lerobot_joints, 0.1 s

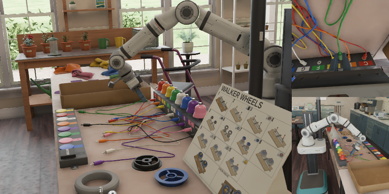R joints -68 55 73 -12 80 -18, 314 503 869, 2 -50 -86, 100 2 1, 11. Torso joints 492. Base. Camera -1252 827 1302, 95 -20 -26, -22 -97 -4
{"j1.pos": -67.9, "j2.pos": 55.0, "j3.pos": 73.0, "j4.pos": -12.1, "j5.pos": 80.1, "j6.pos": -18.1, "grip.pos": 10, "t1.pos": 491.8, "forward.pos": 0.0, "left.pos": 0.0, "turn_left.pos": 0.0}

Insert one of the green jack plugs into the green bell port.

{"j1.pos": -71.5, "j2.pos": 51.3, "j3.pos": 81.1, "j4.pos": -10.6, "j5.pos": 77.4, "j6.pos": -14.6, "grip.pos": 0, "t1.pos": 491.8, "forward.pos": -0.1, "left.pos": 0.0, "turn_left.pos": 0.0}
